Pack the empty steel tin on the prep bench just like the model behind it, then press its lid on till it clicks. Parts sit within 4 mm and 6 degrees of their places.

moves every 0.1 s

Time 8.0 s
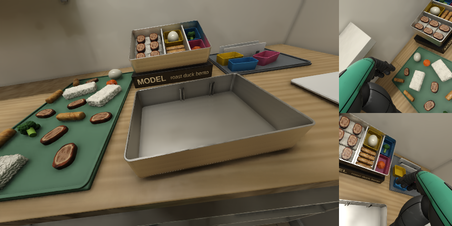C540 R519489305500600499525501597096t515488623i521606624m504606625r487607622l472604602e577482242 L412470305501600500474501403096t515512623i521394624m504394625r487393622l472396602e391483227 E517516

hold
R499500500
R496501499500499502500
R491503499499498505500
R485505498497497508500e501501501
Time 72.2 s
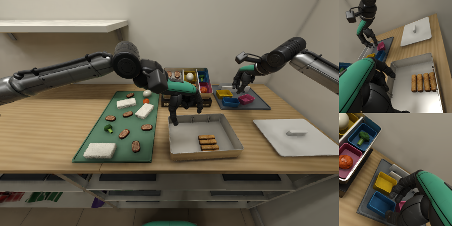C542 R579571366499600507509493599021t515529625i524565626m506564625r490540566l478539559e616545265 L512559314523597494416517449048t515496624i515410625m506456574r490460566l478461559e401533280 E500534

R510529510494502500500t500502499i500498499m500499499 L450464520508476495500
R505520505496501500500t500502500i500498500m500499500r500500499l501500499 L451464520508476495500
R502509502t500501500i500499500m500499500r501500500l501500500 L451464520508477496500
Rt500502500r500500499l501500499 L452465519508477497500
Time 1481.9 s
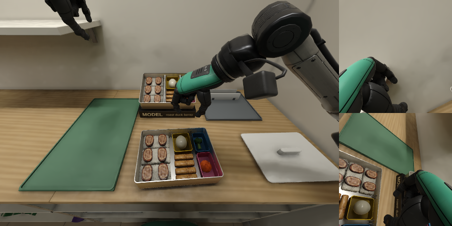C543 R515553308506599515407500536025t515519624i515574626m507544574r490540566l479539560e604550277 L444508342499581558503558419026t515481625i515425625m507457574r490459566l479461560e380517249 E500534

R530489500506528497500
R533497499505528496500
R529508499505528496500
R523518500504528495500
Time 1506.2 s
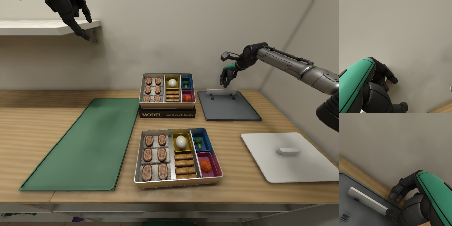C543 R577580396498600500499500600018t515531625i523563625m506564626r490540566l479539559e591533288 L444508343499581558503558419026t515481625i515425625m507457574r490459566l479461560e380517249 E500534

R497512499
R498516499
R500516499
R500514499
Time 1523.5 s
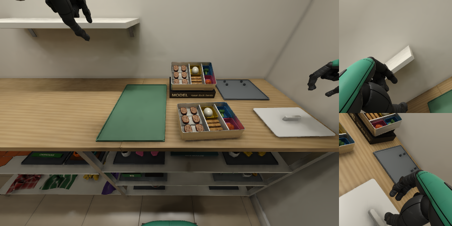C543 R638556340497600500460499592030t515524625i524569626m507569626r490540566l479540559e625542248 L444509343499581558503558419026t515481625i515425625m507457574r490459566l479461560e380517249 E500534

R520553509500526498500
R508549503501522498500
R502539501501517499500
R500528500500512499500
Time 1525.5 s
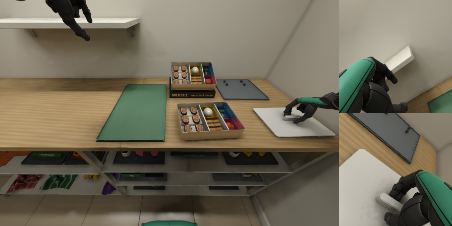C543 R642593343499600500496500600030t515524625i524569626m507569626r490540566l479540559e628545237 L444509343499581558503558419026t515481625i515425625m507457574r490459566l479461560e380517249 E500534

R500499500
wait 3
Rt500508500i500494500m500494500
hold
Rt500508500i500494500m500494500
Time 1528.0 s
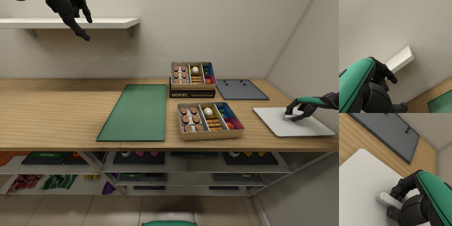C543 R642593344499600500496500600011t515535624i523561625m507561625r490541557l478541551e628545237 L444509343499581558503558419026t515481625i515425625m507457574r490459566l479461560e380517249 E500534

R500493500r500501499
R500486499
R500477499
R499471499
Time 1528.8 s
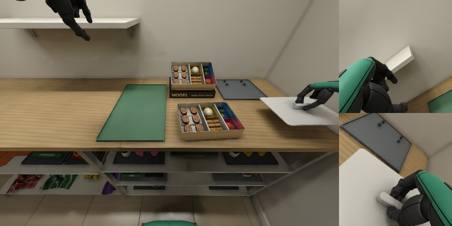C543 R642575344499600500496500600011t515535624i523561625m507561625r490542556l478542551e627543239 L444509343499581558503558419026t515481625i515425625m507457574r490459566l479461560e380517249 E500534

R498459499
R493451499
R477450499500499501500
R461455499e498494509
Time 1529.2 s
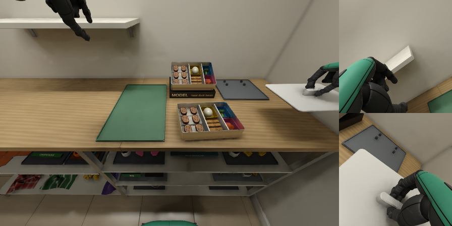C543 R636556343498600500496500600011t515535624i523561625m507561625r490542556l478542551e626542244 L444509343499581558503558419026t515481625i515425625m507457574r490459566l479461560e380517249 E500534

R446470499
R438485498
R433496498
R433498498
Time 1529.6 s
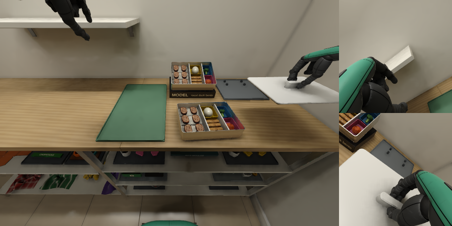C543 R611550342499600500496500600011t515535624i523561625m507561625r490542556l478542551e626541245 L444508343499581558503558419026t515481625i515425625m507457574r490459566l479461560e380517249 E500534

R433499498
R433499498500499500500
R432498498
R432498498
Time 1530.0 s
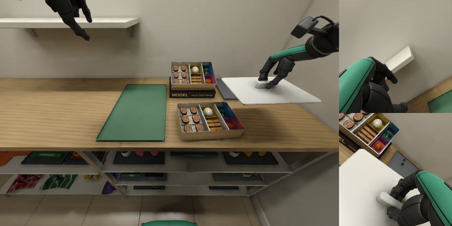C543 R583550341499600500495500600011t515535624i523561625m507561625r490542556l478542551e623545253 L444508343499581558503558419026t515481625i515425625m507457574r490459566l479461560e380517249 E500534

R433497498500499501500e481507534
R433497498e477505536
R433500498500499500500e474504537
R435507498
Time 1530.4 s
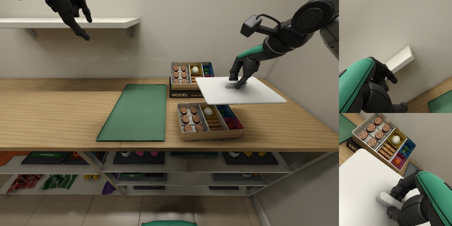C543 R556550340499600500494500600011t515535624i523561625m507561625r490542556l478542551e613548268 L444508343499581558503558419026t515481625i515425625m507457574r490459566l479461560e380516249 E500534

R446524499
R459540499
R477549498500499501500
R491546498
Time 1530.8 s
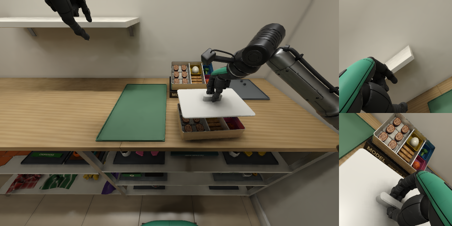C543 R541566339498600500493500600011t515535624i523561625m507561625r490542556l478542551e607554273 L444508342499581558503558419026t515481625i515425625m507457574r490459566l479461560e381516249 E500534

R499537499
R501527500
R501514500
R500505499
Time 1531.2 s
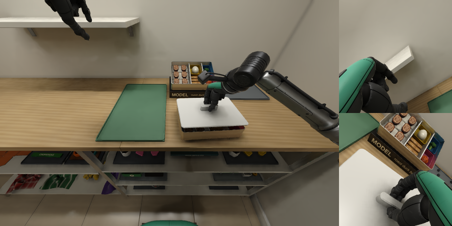C543 R541575339498600500493500600011t515535624i523561625m507561625r490542556l478542551e609559269 L444508342499581558503558419026t515481625i515425625m507457574r490459566l479461560e380517249 E500534

Ri499490497m498489495r500501500
hold
hold
R501502499500500499500
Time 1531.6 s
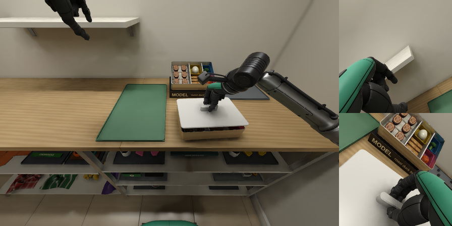C543 R541576339498600500493500600011t515535624i524561625m505561625r490543556l478542551e609559269 L444508342499581558503558419026t515481625i515425625m507457574r490459566l479461560e380517249 E500534

R502505499501500499500
R501510499
R501512499
R500509499
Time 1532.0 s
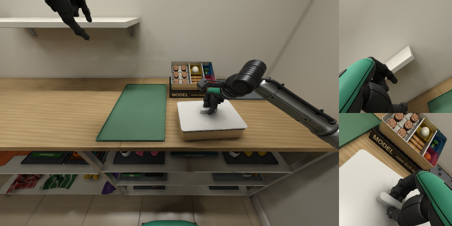C543 R541580339499600500493499600011t515535624i524561625m505561625r490543556l478542551e610560267 L444508342499581558503558419026t515481625i515425625m507457574r490459566l479461560e380517249 E500534

hold
hold
hold
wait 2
R500500500
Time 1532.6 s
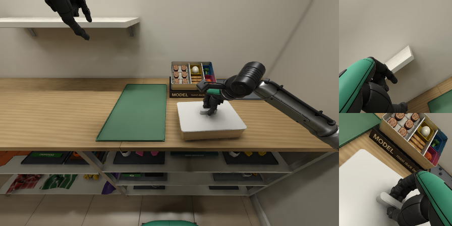C543 R541580339499600501493499600011t515535624i524561625m505561625r490543556l478542551e610561267 L444508342499581558503558419026t515481625i515425625m507457574r490459566l479461560e380516249 E500534

R500503500
R500506499
R501507499
R501510499
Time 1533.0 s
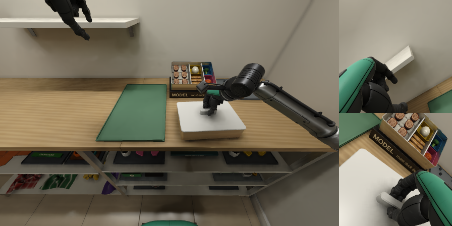C543 R541581339498600502493498600010t515535624i524560625m505561625r490543556l478542551e610561267 L444508342499581558503558419026t515481625i515425625m507457574r490459566l479461560e380517250 E500534

R500513499
R500515499
R501517499
R501518500
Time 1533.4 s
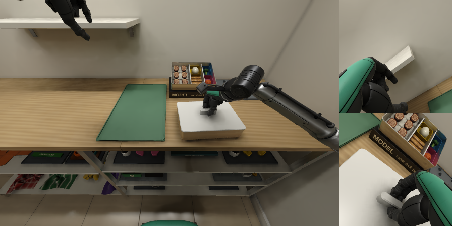C542 R541581340498600503493497600010t514535624i524560625m505561625r490543556l478542551e610561267 L444508343499581559503559419026t515481625i515425625m507457574r490459566l479461560e381517250 E500534

hold
hold
R501505501499500500500
R501508500498500499500t502516495i498492498m500492498
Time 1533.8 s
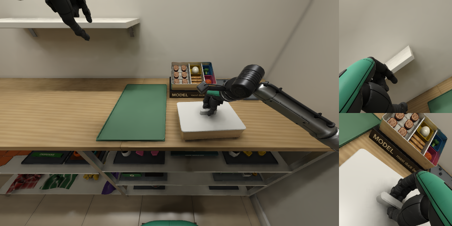C543 R541581339498600502493498600011t515535624i524560625m505560625r490543556l478542551e610561267 L444508342499581558503558419026t515481625i515425625m507457574r490459566l479461560e380517250 E500534

R501510500t501506498i499497499m500497499
Rt500500499i500501500m500501500
Rt500499500i501502500m500502500
Rt500498500i500502500m500502500
Rt500497501i500503500m500502500
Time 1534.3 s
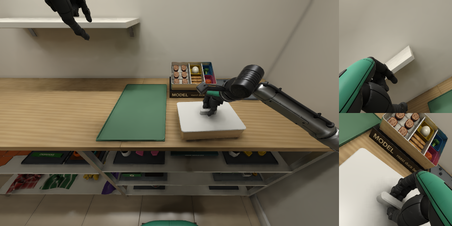C543 R541582339499600502493498600013t515534623i524562625m505563625r490543556l478542551e610561267 L444508342499581559503559419026t515481625i515425625m507457574r490459566l479461560e380517250 E500534

Rt500492501i500507500m500506500r500499501l500499501
Rt500487501i500510500m500510500r500498504l501497503
Rt500485502i500511501m501510501r500499503l500498505
Rt500483502i500510501m501509501r500499507
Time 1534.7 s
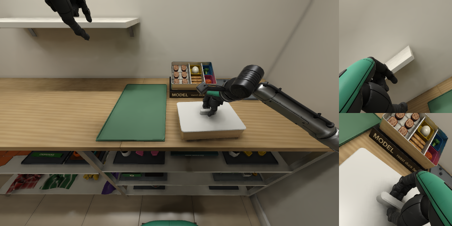C543 R542582339499600502493498600022t515532622i523568624m506570624r490541559l479539554e610561267 L444508342499581558503558419026t515481625i515425625m507457574r490459566l479461560e380517250 E500534

R500508499t500483502i500508501l500500502
Rt500483502i500507501m501505501l500501503
Rt500489502i500503501m501502501r500499503l501500504
Rt500500501i500500501m500499500
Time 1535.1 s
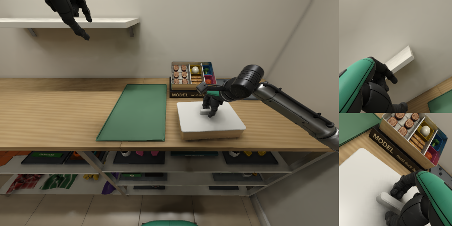C543 R542582339499600502493498600034t515525623i523574625m507574625r490541565l478540558e610561267 L444508342499581558503558419026t515481625i515425625m507457574r490459566l479461560e380517250 E500534

Rt501510499i500495499m500495499r500500499l501500500
R500508499t502518496i499491498m499491498r500500497l500500497
R500504500t502520495i499490498m499491498
R500499501t502517496i500493499r500500497l501500497
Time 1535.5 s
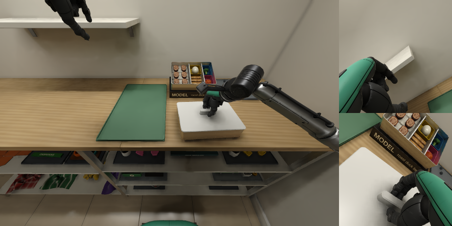C543 R541582339499600501493499600016t516536621i523567624m506566623r490540563l479539557e610561267 L444508342499581559503559419026t515481625i515425625m507457574r490459566l479461560e380517250 E500534

R500490501t499486503i501504502m500504502r500500502l500500502
R500486501t499483503
R500490501t499482503r500500502
Rt500494501r500500502l500500502
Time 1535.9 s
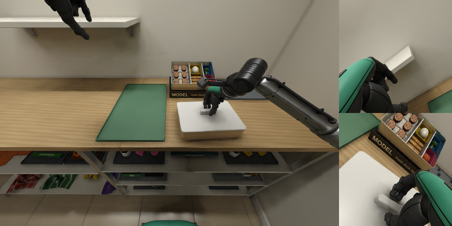C543 R541578339499600501493499600034t515521625i524570626m506570625r491540565l479539558e609560268 L444508342499581558503558419026t515481625i515425625m507457574r490459566l479461560e380516249 E500534

Rt500502500
R500498500t500501499i500503499m500503500
R500494500t500494500i500508500m500509500
R500489500t500493500i500508500
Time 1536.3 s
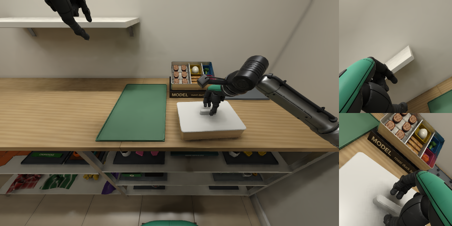C543 R541577339499600501493499600043t515518625i524575626m506576625r491540566l479539560e609560268 L444508342499581558503558419026t515481625i515425625m507457574r490459566l479461560e380516249 E500534

R500485500
R501483496
R504485486498500500500 L500499500
R508488474496500500500
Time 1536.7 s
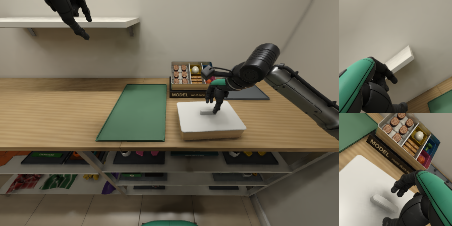C543 R543570335499600499493501600049t515515625i524579626m506579625r491540566l479539560e609558269 L444508342499581558503558419026t515481625i515425625m507457574r490459566l479461560e380516249 E500534

R512488462494500500500
R515486453493500500500
R517484446491500499500
R517484444491500499500
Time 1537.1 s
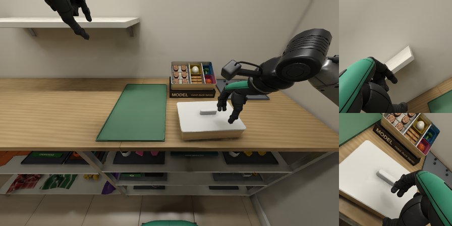C543 R549565316500599490493510599049t515515625i524579626m506579625r491540566l479539560e616554261 L444508342499581558503558419026t515481625i515425625m507457574r490459566l479461560e380516249 E500534

R516485448491500500500
R513488456492500500500e517481474
R510490466494500500500
R507493476495500500500
